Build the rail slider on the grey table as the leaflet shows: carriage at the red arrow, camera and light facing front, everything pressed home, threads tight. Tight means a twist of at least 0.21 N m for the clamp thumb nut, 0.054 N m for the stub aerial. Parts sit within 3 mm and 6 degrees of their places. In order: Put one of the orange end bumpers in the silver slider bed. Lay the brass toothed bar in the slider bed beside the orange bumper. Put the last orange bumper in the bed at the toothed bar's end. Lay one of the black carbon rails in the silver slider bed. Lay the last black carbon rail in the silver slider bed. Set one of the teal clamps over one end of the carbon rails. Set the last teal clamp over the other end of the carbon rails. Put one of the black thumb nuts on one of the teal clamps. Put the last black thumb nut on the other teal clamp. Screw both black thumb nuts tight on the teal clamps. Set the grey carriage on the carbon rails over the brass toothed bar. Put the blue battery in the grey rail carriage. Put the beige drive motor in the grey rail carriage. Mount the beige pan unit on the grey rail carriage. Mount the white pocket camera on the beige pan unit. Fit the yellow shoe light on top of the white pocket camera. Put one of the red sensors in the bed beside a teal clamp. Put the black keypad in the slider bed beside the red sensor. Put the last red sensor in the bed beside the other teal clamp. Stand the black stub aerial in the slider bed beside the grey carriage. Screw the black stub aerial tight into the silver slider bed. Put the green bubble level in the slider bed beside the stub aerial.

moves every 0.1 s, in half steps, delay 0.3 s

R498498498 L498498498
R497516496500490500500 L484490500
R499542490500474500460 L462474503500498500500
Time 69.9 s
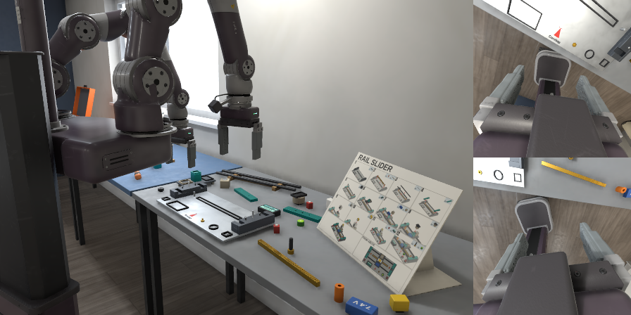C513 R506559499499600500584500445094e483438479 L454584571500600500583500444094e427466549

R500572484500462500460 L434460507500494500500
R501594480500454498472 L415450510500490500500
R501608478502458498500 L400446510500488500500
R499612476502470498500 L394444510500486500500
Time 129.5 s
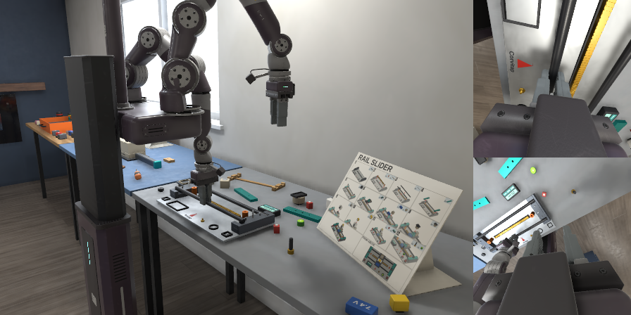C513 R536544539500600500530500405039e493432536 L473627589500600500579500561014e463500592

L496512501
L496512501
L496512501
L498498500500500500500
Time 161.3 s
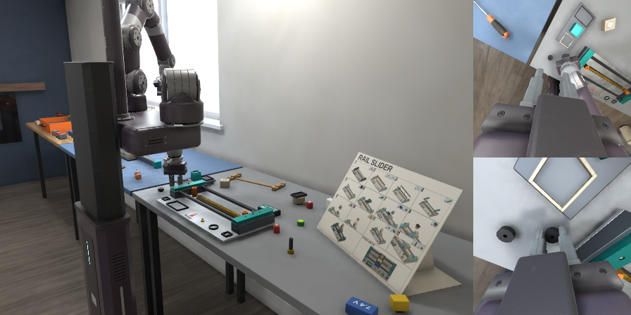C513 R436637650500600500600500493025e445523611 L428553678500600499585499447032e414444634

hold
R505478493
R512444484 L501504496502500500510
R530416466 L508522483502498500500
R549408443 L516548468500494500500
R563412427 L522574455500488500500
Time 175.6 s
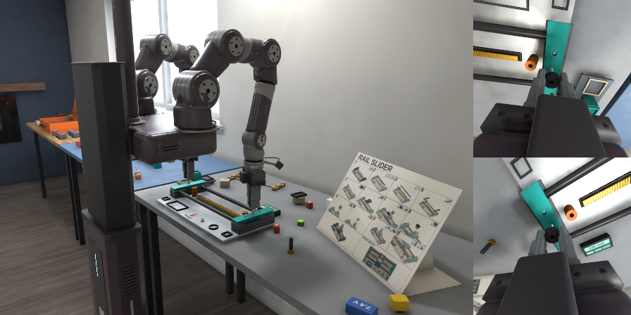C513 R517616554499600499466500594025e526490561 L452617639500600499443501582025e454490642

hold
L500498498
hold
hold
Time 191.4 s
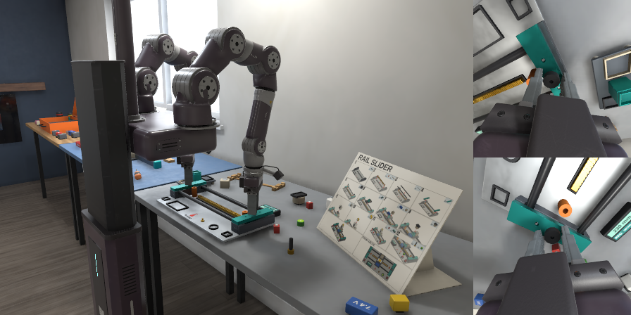C513 R516622553498600500510500599034e526495560 L452623639500600499488501599034e455496643

L498498498
hold
hold
R498498498502500500467 L500498498500500500466
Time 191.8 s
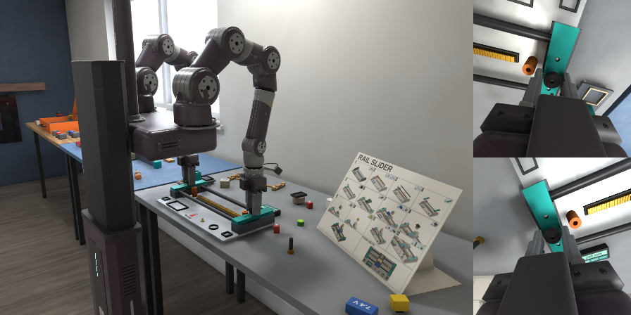C513 R517622553499600500452499588034e525495560 L452623639500600499434500575034e455496643

hold
hold
hold
R498500498500526500500 L500498498502526500500
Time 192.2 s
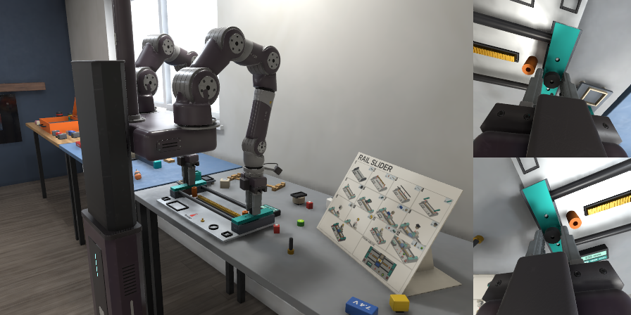C513 R517622553499600500452499588027e525495560 L452623639500600499433500574027e455496643

R498500498500570500500 L500498498502570500500
R498500498498600500500 L500498498500600500500
R498500498498610500500 L500498498500610500500
R498500498498612500500 L500498500500612500500
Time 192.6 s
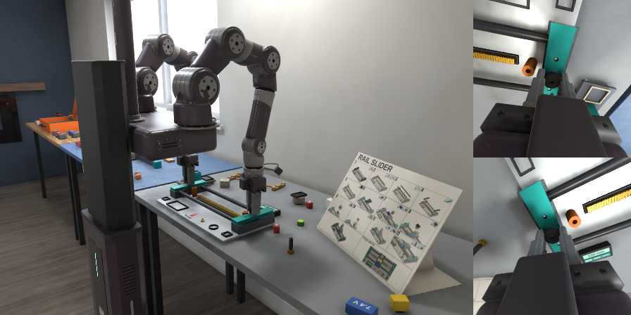C513 R517622553499600500474499596027e525495560 L452623639500600500452500588027e455496643

R498500498498612502500 L500498500500614500500
R498500498498612502500 L500498500500612500500
R498500500498612502500 L500498500500612500500
R498500500498612502500 L500498500500612500500
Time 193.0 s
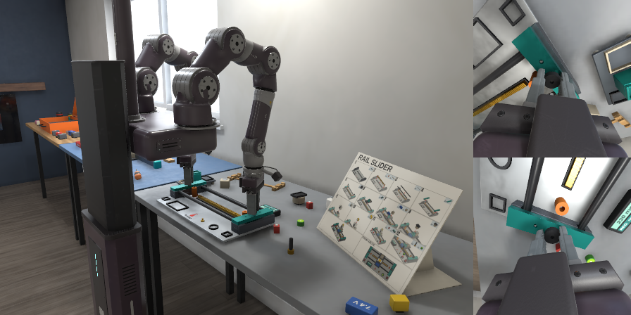C513 R517622553499600501544500590027e526495560 L452623638500600500522501597027e455496643

R500500500498612502500 L500498500500612500500
R500500500498612502500 L500498500500612500500
R500498500498610502500 L500498500500612500500
R500498500498610502500 L500498500500610500500
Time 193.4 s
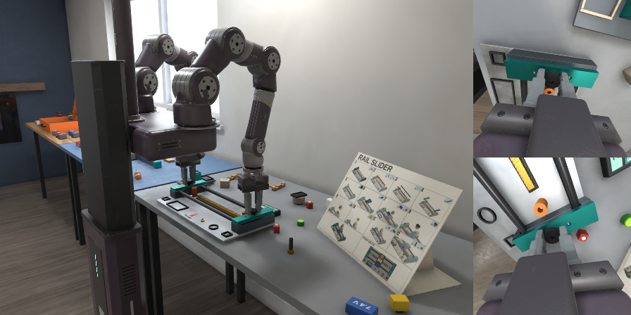C513 R517622553500600501596500527027e526495560 L452623638499600500587501549027e455496643

R500498500500612502500 L500498500500610500500
R500498500500612502500 L500498500500612500500
R502498500500612500500 L500498500500612500500
R502498500500612500500 L500498500500612500500
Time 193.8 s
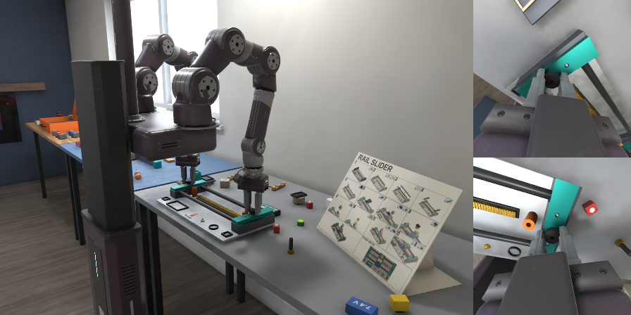C513 R516622553499600499585500448027e526495561 L451623638500600500595500469027e455496643

R502498500500612500500 L502498500500612500500
R502498500500612500500 L502498500500612500500
R502498500498612500500 L502498500500612500500
R502498498498612500500 L502498500500612500500
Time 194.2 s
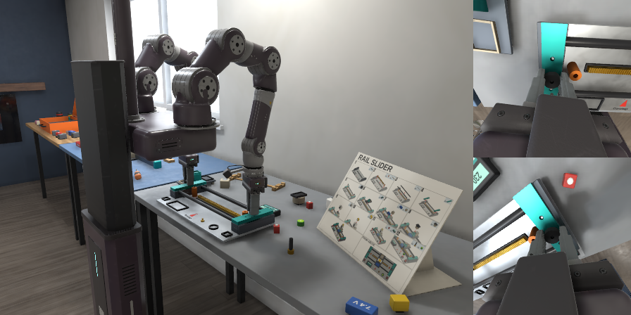C513 R516622553499600500519500402027e526495561 L451623638500600500541500409027e455496643

R502498498498612500500 L502498500500610500500
R502498498498612500500 L502498500500610500500
R502498498498610500500 L502498500500612500500
R502498498498612502500 L502498498500612500500
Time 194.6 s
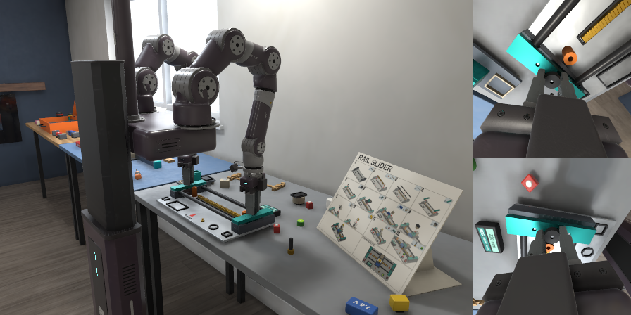C513 R516622554499600500439500420027e526495561 L451623639500600500459500409027e455496643

R502498498498612502500 L502498498500612500500
R499498496498612502500 L502498498500612500500
R499498496498612500500 L500498498500610500500
R499498496498586500510 L500498498500586500510
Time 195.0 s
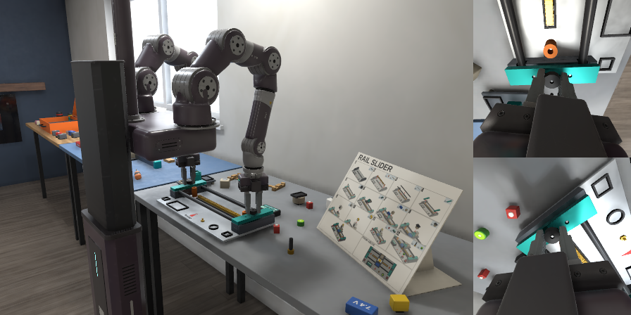C513 R516622554499600500400499492027e526495561 L451623639500600500405500468027e455496643

R499498496498542502507 L500498498500544500507
hold
R498500498500500500500
R498500500500474498500 L498498498500474500500
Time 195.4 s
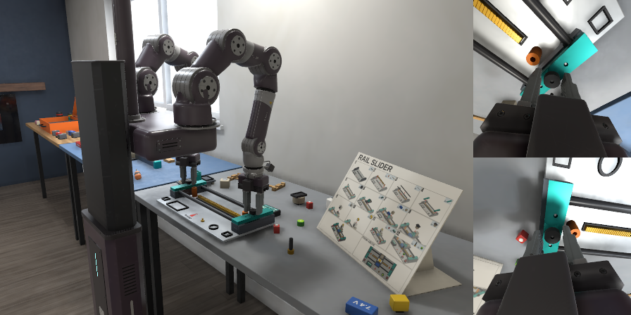C513 R517622553498600500418499558034e527495561 L452623639500600500407500538034e455496643

R500498500502430500500 L498498498500430500500
R500498498502400500500 L500498498500400500500
R499500496502390500500 L500498498500390500500
R500500498500388500500 L500498498500388500500
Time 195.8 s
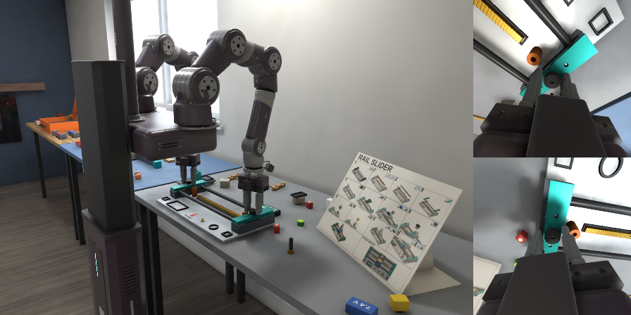C513 R517622553499600500411499546034e526496561 L452623639500600499403500525034e455496643

R500498500500388500500 L500500498500388500500
R498498500502388500500 L498500498500388500500
R498498498502390500500 L498498498500388500500
R500498498502390500500 L500498498500388500500
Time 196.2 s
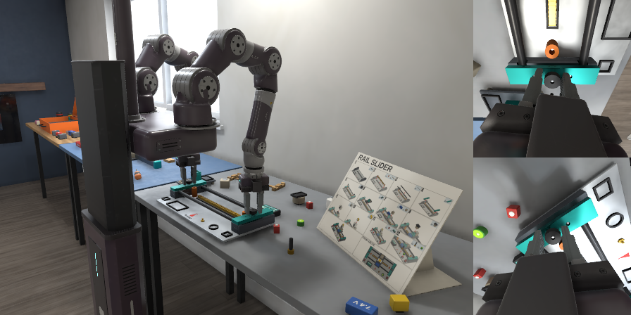C513 R517622553498600500406498467034e526496561 L452623639500600500416500446034e455496643

R500498498502388500500 L500498498500388500500
R500498498502388500500 L500498498500388500500
R498500498500388500500 L498498498500390500500
R498500498500388500500 L498498498500390500500
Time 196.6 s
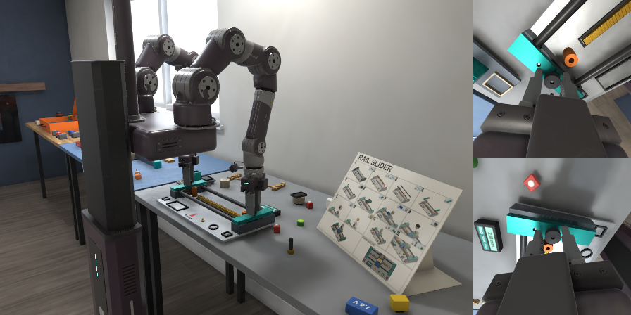C513 R517622553499600500471500404034e526495560 L452623639500600500494500400034e455496643

R500498498502390500500 L500498500500390500500
R500498498502390500500 L500498500500388500500
R500498498502388498500 L500500498500388500500
R498498498502388498500 L498500498500388498500
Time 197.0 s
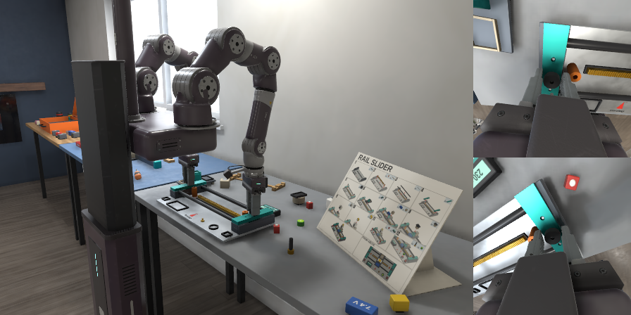C513 R517622553498600500542501409034e526495560 L452623639499600500562500421034e455496643

R498498498500390500500 L498498498500390498500
R498500498500388500500 L500498498500388500500
R500500500502388500500 L500498498500388500500
R500498498502388500500 L500498498502388500500
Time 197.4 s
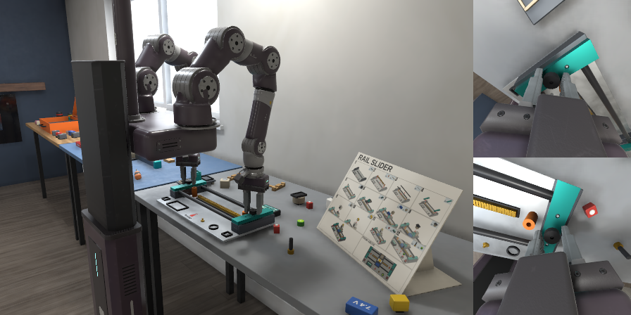C513 R517622553499600500595501470034e525495560 L452623639500600500600500493034e455496643

R500498498500388498500 L500498498502388500500
R500498498502390498500 L500498498500390500500
R498498498502390500500 L498498500500390498500
R498500498500388500500 L498498500500388498500
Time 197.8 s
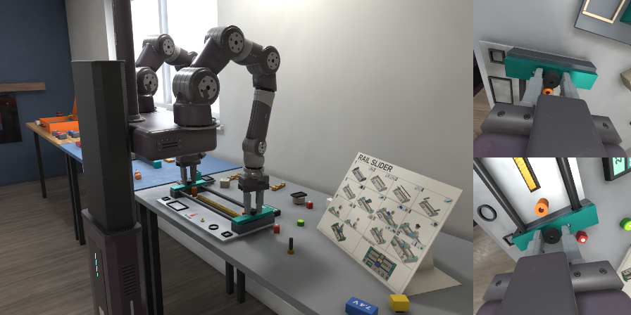C513 R517622553498600500586502550034e525495559 L452623639499600500572501569034e455496643

R500500500500388500500 L500498498500388500500
R500498500502388500500 L500500498500388500500
R500498498502388500500 L500500498502388500500
R499498496502414500500 L498498498502414500500
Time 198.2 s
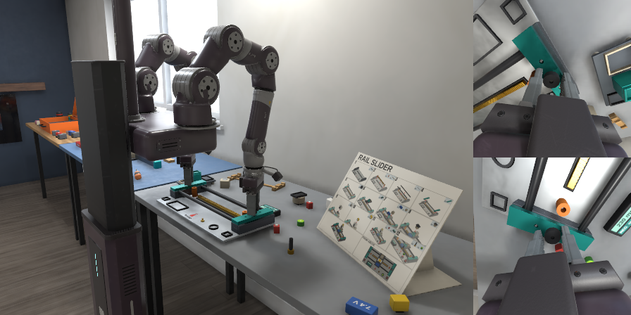C513 R517622553498600499511501599034e524495559 L452623639500600499487501599034e455496643

R498498498502458500500 L498498498500458500500
hold
hold
R500500498
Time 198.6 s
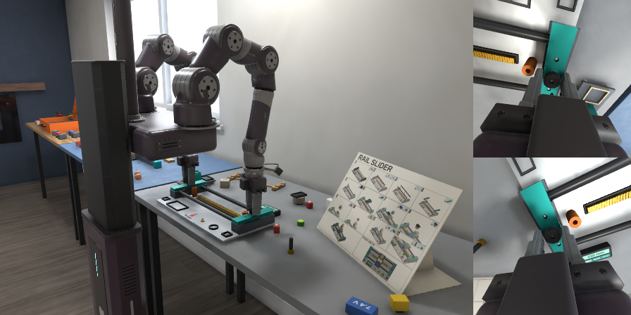C513 R517622553498600500454499589034e524495559 L452623639500600500434500575034e455496643

R500500498500500500466 L500498498500500500466
hold
hold
hold
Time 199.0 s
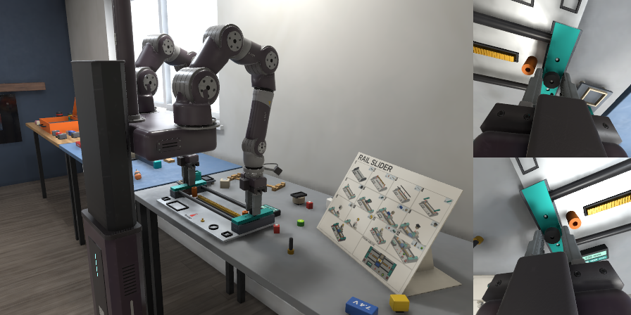C513 R517622553498600500452499588029e524495558 L452623639500600500433500574034e455496643

R500498498500526500500 L500498498500526500500
R500498498500570500500 L500498498500570500500
R500498498498600500500 L500498498500600500500
R500498498498610500500 L500498498500610500500
R500498498498612500500 L500498500500612500500
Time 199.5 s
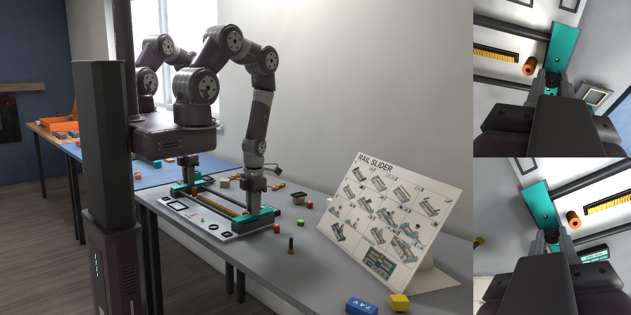C513 R517622553498600500458499591025e524495558 L452623639500600499438500579025e455496643

R500498498496612501500 L500498500500612500500
R500498498496612503500 L500498500500612500500
R500498498498612502500 L500498500500612500500
R500498500498612502500 L500498500500612500500
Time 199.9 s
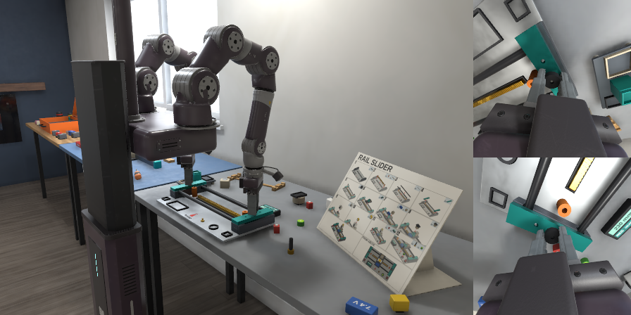C513 R517622553499600501544500590025e524495559 L452623638499600500522500598025e455496643

R500498500498610502500 L500498500500612500500
R500498500498610502500 L500498500500612500500
R500498500498612502500 L500498500500612500500
R500498500500612502500 L500498500500610500500
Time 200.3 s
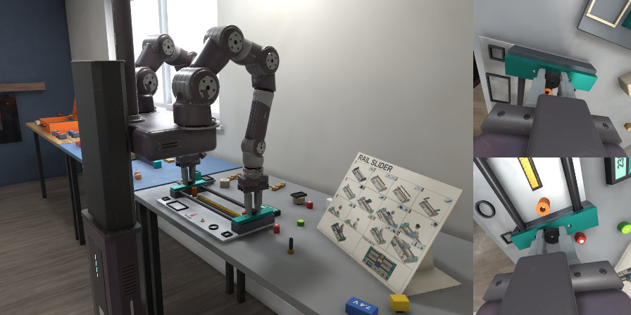C513 R517622553499600500596501527025e524495559 L452623638500600500587500549025e455496643

R500498500500612502500 L500498500500612500500
R500498500500612500500 L500498500500612500500
R500498500500610500500 L500498500500612500500
R502498500500612500500 L500498500500612500500
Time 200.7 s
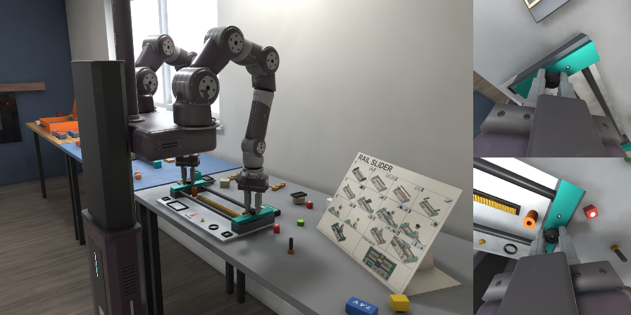C513 R516622553499600500590501456025e525495560 L452623638500600500598500479025e455496643

R502498500498612500500 L502498500500612502500
R502498498498612500500 L502498500500610502500
R502498498498612500500 L502498500500612500500
R502498498498612500500 L502498500500612500500
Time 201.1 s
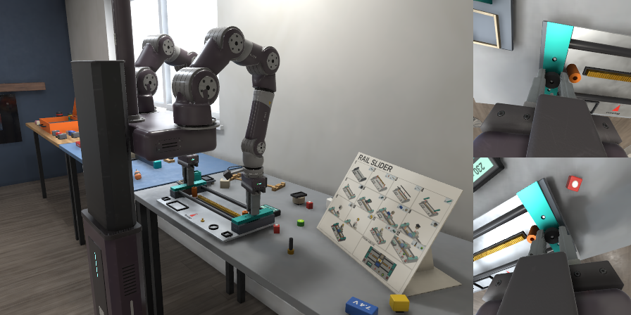C513 R516622553499600500528500404025e525495560 L451623638500600500549500413025e455496643

R502498498498612500500 L502498500500612500500
R502498498498612502500 L502498500500612500500
R502498498498612502500 L502498500500612500500
R500498498498612502500 L502498498500612500500
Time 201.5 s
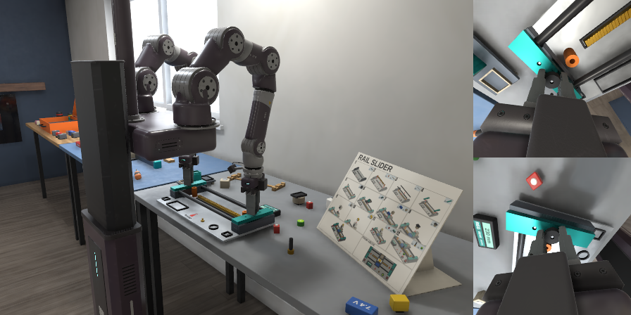C513 R516622553499600500448500414025e525495560 L451623639500600500469500405025e455496643

R500498498498612502500 L502498498500612500500
R500498498498612502500 L500498498500610500500
R500498498498612502500 L500498498500612500500
R500498498498586502510 L500498498500588502510
